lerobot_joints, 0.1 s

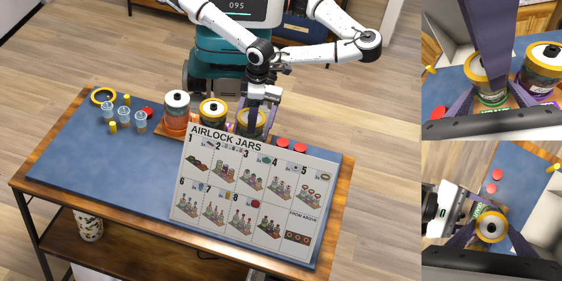R joints 121 -9 -123 62 -44 76 147, 491 61 157, 0 0 -100, 100 -3 0, 89. L joints 91 37 -109 133 26 -73 94, 479 65 79, 73 -23 -65, -30 -95 0, 89. Torso joints 378. Base. Camera 1689 -67 1318, -69 0 -73, -4 100 4
{"right_j1.pos": 121.0, "right_j2.pos": -9.2, "right_j3.pos": -123.3, "right_j4.pos": 62.2, "right_j5.pos": -43.7, "right_j6.pos": 76.3, "right_j7.pos": 147.5, "right_grip.pos": 70, "left_j1.pos": 90.6, "left_j2.pos": 37.4, "left_j3.pos": -109.1, "left_j4.pos": 132.9, "left_j5.pos": 25.7, "left_j6.pos": -73.0, "left_j7.pos": 94.2, "left_grip.pos": 70, "t1.pos": 378.2, "forward.pos": 0.0, "left.pos": 0.0, "turn_left.pos": 0.0}

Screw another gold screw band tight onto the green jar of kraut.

{"right_j1.pos": 121.5, "right_j2.pos": -9.8, "right_j3.pos": -124.6, "right_j4.pos": 62.2, "right_j5.pos": -42.2, "right_j6.pos": 75.5, "right_j7.pos": 155.9, "right_grip.pos": 77, "left_j1.pos": 90.6, "left_j2.pos": 37.5, "left_j3.pos": -109.2, "left_j4.pos": 133.0, "left_j5.pos": 25.4, "left_j6.pos": -73.1, "left_j7.pos": 94.3, "left_grip.pos": 60, "t1.pos": 378.0, "forward.pos": 0.0, "left.pos": 0.0, "turn_left.pos": 0.0}
